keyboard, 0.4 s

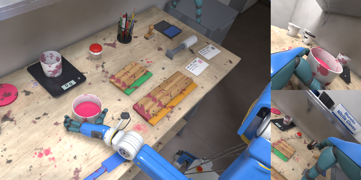R 255 446 779, 0 100 0, -74 0 67, 96, tips 15 -12 123, 21 106 124, 4 106 125. L -83 734 480, -32 34 89, 94 0 34, 96, tips 15 27 114, 21 -118 116, 4 -120 116. Camera 786, 11 76 64, 99 -14 0

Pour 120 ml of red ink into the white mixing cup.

L> f1 w2 thumb 0 4 -1 index 0 -4 -1 middle 0 -2 0
